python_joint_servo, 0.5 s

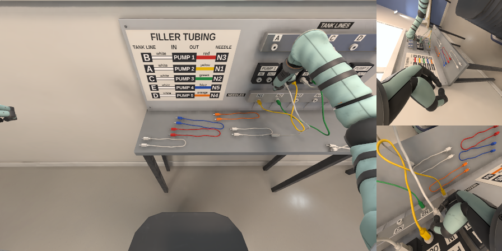R joints 69 57 -31 72 91 -117 -46, 624 -427 1075, 40 -73 -56, 11 64 -76, 4, tips 14 27 90, 15 49 92, 5 38 53. L joints 91 135 -79 116 164 -72 -69, 343 441 1156, 45 12 -88, -26 97 0, 0, tips 15 -30 90, 16 -48 92, 6 -37 62. Torso joints 257. Base. Head 0 43. Camera 132 1 1380, 65 0 -76, 0 -100 0
right.servo_j([1.201, 0.992, -0.538, 1.250, 1.597, -2.038, -0.806])
right.gripper.move(0.004)
right.move_thumb(0.014, 0.027, 0.090)
right.move_index(0.015, 0.049, 0.092)
right.move_middle(0.005, 0.038, 0.053)
left.servo_j([1.589, 2.348, -1.380, 2.027, 2.859, -1.255, -1.213])
left.gripper.move(0.000)
left.move_thumb(0.015, -0.030, 0.090)
left.move_index(0.016, -0.048, 0.092)
left.move_middle(0.006, -0.037, 0.062)
torso.move(0.257)
base.move(0.000, 0.000, 0.000)
head.move(0.000, 0.749)

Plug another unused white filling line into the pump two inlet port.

right.servo_j([1.246, 0.948, -0.547, 1.145, 1.569, -2.022, -0.881])
right.gripper.move(0.000)
right.move_thumb(0.014, 0.033, 0.087)
right.move_index(0.016, 0.042, 0.088)
left.move_thumb(0.015, -0.030, 0.089)
